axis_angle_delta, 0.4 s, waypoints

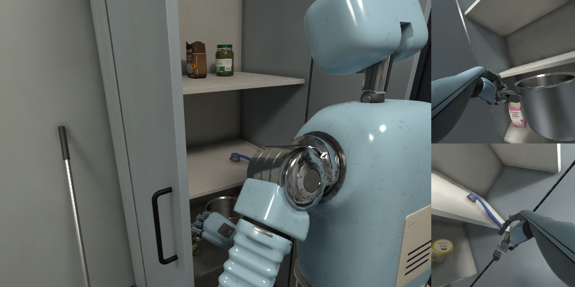R 428 -126 900, 27 -16 -95, 71 -63 31, 24, tips 17 52 128, 25 119 127, 5 67 95, -11 120 123, -27 130 106. L 381 168 837, 56 -15 -81, -76 -48 -43, 0, tips 17 -85 123, 24 -97 126, 6 -93 126, -11 -94 122, -27 -113 107. Camera -234 456 1373, 84 -42 -34, -45 -89 -2

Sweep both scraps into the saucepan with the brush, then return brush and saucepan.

right position: -3.3 -4.9 -6.6; rotation: -0.10 0.84 0.53 12.9; gripper: 2.5; thumb: 0.0 -0.1 0.0; index: 0.1 0.0 0.0; middle: 0.0 0.0 0.0; ring: 0.0 0.0 0.0; little: 0.0 0.0 0.0
left position: 1.4 -7.8 3.4; rotation: -0.08 -0.35 -0.93 11.0; gripper: 0.0; thumb: 0.1 -0.7 -0.3; index: -0.1 0.5 -0.2; middle: 0.0 0.1 0.0; ring: 0.0 -0.1 0.0; little: 0.0 0.0 0.0
